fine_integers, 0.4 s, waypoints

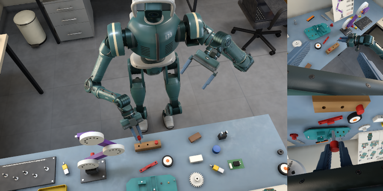R 532 -164 151, 74 26 -62, -33 94 0, 18. L 418 116 451, 50 -67 -55, -76 -64 8, 110. Base. Camera 1014 -142 1308, -54 3 -84, 13 99 -5
53172,-16427,15069,-3791,22135,1844,1823,41838,11587,45060,22173,-9756,11344,11000,0,0,0

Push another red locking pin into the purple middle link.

51446,-21854,17972,-3481,17472,1573,25,41843,11612,45053,22185,-9751,11346,11000,1,4,1
